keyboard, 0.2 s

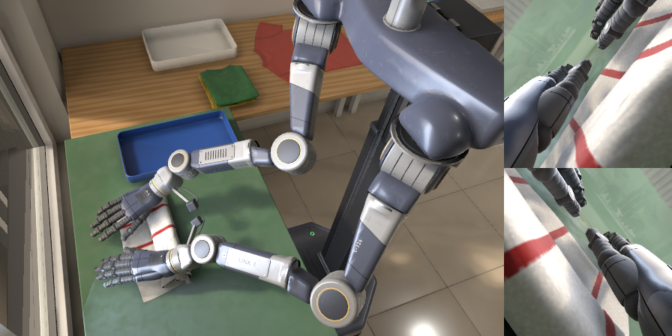R -286 975 568, -38 92 -10, -69 -36 -62, 30, tips 56 103 75, 27 143 97, 4 153 102, -17 145 98, -40 122 85. L -234 974 418, -35 92 -15, 94 35 -6, 31, tips 58 -102 76, 27 -143 97, 5 -153 102, -17 -145 97, -40 -123 85. Base. Camera 1791, 4 78 63, 100 -5 0

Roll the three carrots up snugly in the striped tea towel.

R> d28 r16 w10 i1 l3 x1 thumb 0 1 -1 L> d28 r15 w9 i1 l3 x1 thumb -1 -1 0
